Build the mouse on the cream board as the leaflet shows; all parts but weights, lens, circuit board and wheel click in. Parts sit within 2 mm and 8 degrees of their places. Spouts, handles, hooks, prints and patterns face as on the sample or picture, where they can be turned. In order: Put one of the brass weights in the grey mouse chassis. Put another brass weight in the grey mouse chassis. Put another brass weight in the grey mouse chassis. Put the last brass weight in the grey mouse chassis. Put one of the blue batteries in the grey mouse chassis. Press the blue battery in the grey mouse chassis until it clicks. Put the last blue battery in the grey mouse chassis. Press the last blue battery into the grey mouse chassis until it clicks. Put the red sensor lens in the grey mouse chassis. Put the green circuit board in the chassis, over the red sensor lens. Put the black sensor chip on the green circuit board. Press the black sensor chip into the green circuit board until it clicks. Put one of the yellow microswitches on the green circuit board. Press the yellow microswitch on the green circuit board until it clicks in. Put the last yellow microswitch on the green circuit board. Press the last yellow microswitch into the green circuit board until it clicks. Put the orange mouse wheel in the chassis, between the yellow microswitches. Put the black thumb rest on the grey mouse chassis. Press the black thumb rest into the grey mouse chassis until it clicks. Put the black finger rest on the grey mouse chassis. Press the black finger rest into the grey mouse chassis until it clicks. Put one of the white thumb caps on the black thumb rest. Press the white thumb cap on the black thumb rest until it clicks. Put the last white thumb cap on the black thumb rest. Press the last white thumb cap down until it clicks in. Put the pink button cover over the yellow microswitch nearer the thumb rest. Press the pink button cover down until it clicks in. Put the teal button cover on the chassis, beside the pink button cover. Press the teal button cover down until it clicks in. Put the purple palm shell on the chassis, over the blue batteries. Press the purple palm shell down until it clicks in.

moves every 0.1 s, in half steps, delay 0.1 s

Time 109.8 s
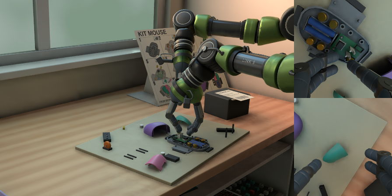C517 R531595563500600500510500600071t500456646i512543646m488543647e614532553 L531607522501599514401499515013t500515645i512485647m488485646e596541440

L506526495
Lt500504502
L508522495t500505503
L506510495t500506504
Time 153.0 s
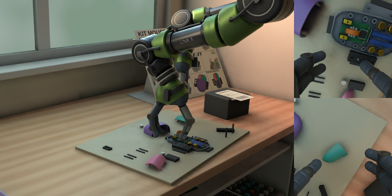C517 R531595563500600500510500600071t500456646i512543646m488543647e607502556 L520606508500600500590500456055t500537646i512464647m488464647e567512468

L502472498507500509500t500502500i500499500m500498500
L506446499514504519500
L521432508517524527500
L538438521517550529500
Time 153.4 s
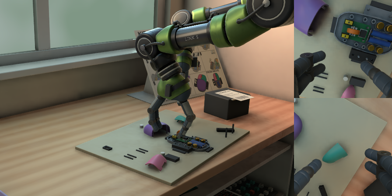C517 R531595563500600500510500600071t500456646i512543646m488543647e607502556 L520600508493600505589508455058t500538646i512464647m488463647e571514464

L553460533508576523500
L560482545500592516500
L565496550489600509500
L565500552484602503500
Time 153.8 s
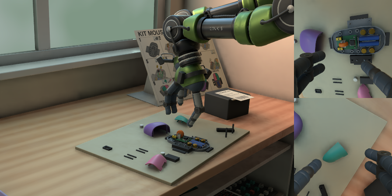C517 R531595563500600500510500600071t500456646i512543646m488543647e607502556 L529594514485598514558520421058t500539646i512463647m488463647e583516457

L565498550482602500500
L565498550480602498500
L565498550477602494500
L567500550477602492500
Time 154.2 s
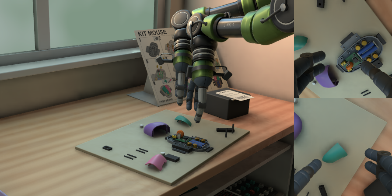C517 R531595563500600500510500599071t500456646i512543646m488543647e607502556 L540594523493599510500510401058t500539646i512463647m488463647e583516460

L565498552481604494500
L567498550485604495500
L567498550492604499500
L567500548496604500500
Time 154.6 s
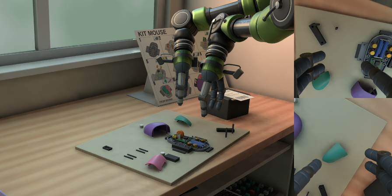C517 R531595563500600500510500600071t500456646i512543646m488543647e607502556 L552594532499600501441500419058t500539646i512463647m488463647e584515466

L567500546500602500500
L560506545500596500500
L547526534500572500500
L530550521500548500500
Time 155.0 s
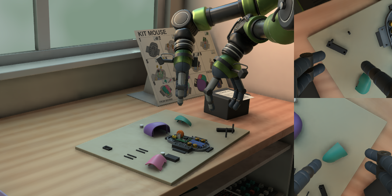C517 R531595563500600500510500600071t500456646i512543646m488543647e607502556 L563595541499600499406499467058t500539646i512463647m488463647e587515464

L515564509
L506562503502510498500
L502542500
hold
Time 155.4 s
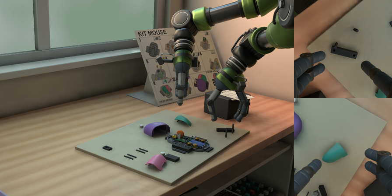C517 R531595563500600500510500599071t500456646i512543646m488543647e607502556 L565606543500600499402500482058t500539646i512463647m488463647e587515468

hold
hold
L500514498
L498526498
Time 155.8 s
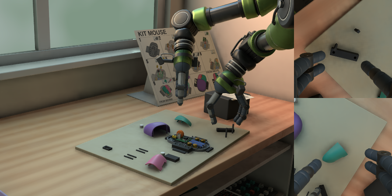C517 R531595563500600500510500600071t500456646i512543646m488543647e607502556 L565607543500600500402500482058t500539646i512463647m488463647e587515468

L498530498
L500522500
L502512498
L502504498
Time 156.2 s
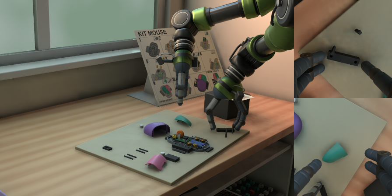C517 R531595563500600500510500599071t500456646i512543646m488543647e607502556 L565611543500600500402500482058t500539646i512463647m488463647e587514470

hold
hold
Lt500495500i500505500m500505500
hold
Lt500495500i500505500m500505500
